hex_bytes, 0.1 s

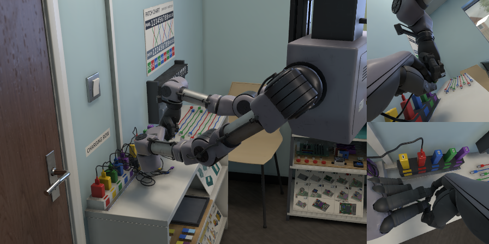R -76 677 1662, 12 84 -52, -47 51 72, 1, tips 16 33 109, 22 55 109, 5 44 65, -12 42 58, -28 40 52. L -90 666 1655, 20 51 84, 5 85 -53, 8, tips 21 -36 125, 21 -51 121, 5 -66 125, -11 -33 67, -26 -32 61. Base. Camera 785, -1 34 94, 100 3 0

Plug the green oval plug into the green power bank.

8017F9802800800800FFF800800800800800800800800800800800800800800800800800800800800800FFF80B7C17CB800800800800800800800800800800800800800800800
